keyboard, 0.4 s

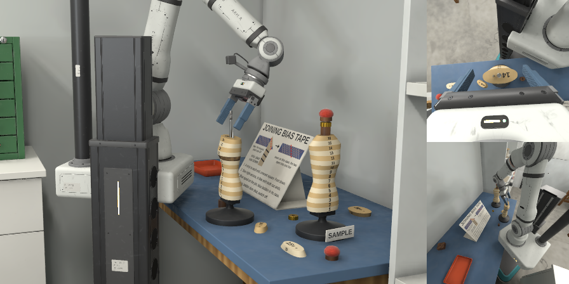R 45 221 1642, -50 84 -20, -37 0 93, 110. Base. Camera 495, 0 17 99, 100 -1 0

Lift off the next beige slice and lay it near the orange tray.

> d2 f2 w2
